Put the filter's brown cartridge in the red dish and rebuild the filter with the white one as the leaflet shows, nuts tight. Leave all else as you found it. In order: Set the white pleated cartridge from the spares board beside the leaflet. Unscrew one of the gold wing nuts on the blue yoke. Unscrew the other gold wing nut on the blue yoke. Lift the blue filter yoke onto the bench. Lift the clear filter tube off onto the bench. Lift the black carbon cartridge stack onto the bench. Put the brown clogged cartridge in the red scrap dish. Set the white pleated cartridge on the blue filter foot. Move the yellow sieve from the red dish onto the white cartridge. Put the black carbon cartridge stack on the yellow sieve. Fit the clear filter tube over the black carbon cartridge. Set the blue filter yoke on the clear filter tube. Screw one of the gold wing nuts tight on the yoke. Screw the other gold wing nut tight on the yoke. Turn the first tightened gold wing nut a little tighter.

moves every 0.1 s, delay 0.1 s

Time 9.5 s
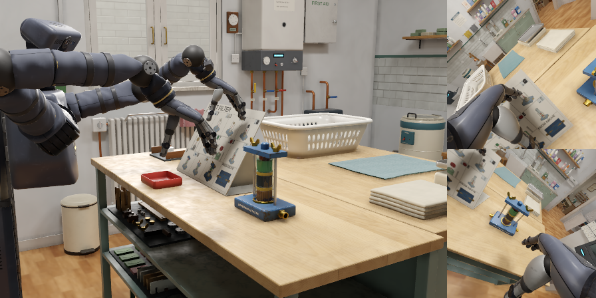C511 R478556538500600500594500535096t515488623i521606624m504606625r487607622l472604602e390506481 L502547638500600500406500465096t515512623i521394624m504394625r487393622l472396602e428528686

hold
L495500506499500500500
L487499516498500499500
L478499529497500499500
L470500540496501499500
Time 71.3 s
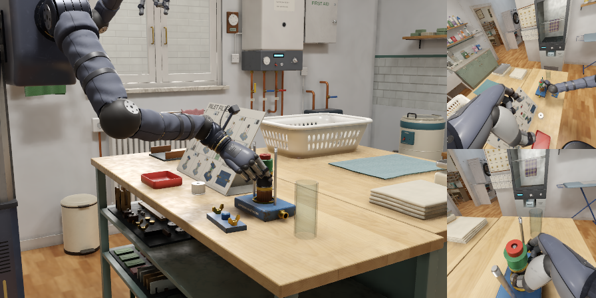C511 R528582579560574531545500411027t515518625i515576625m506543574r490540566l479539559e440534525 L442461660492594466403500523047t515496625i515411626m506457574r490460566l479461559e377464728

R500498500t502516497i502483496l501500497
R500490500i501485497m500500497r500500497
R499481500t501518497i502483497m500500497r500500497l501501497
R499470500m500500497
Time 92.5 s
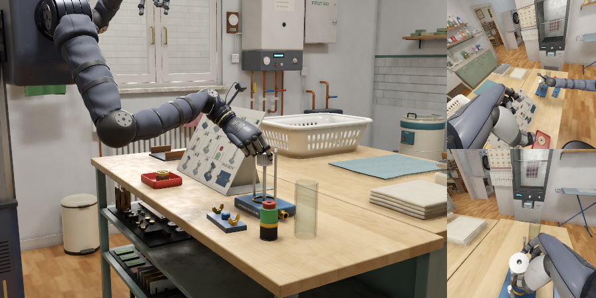C511 R529569580552581527546501411025t515519624i514573625m507544563r490542556l478541551e436541533 L442461660492594466403500523047t515496625i515411626m506457574r490460566l479461559e377464728

R499535500e493505505
R500531500
R500528500
R500523500
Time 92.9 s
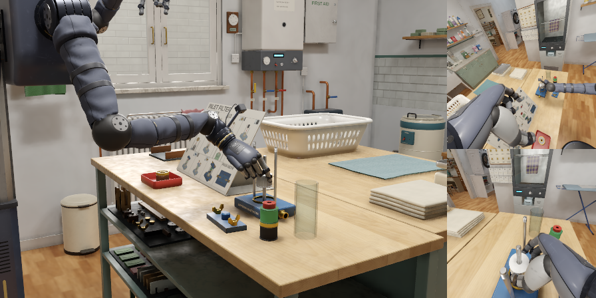C511 R529586580552581527546501411025t515519624i514573625m507544563r490542556l478541551e432544536 L442461660492594466403500523047t515496625i515411626m506457574r490460566l479461559e377464728

R499518500
R499512500
R500508499
R500504500
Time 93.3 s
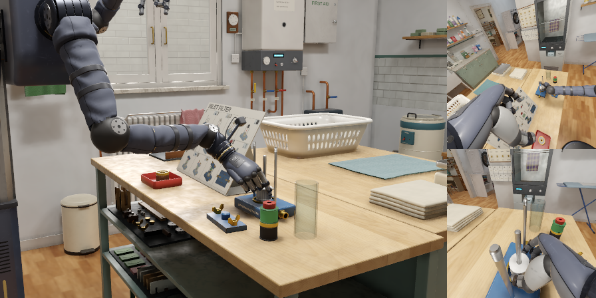C511 R529593580552581527546501411025t515519624i514573625m507544563r490542556l478541551e431545537 L442461660492594466403500523047t515496625i515411626m506457574r490460566l479461559e377464728

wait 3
R500501500t500507499i501492499
Rt500499500i500499500
Rt500498500i500502500
Rt500497500i500503500
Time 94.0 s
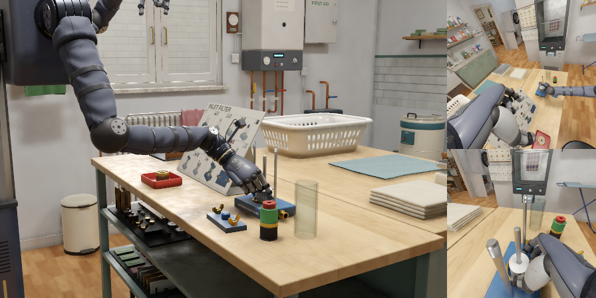C511 R529594580552581527546501411027t515517624i514574625m507544563r490542556l478541551e431545537 L442461660492594466403500523047t515496625i515411626m506457574r490460566l479461559e377464728

Rt500497500i500504500
R499499499t500493500i500508500m500499503r500499502l500500502
R492492496i500508500m500500506l500499504
R485484492m500500506r500499506l500499503e493496483
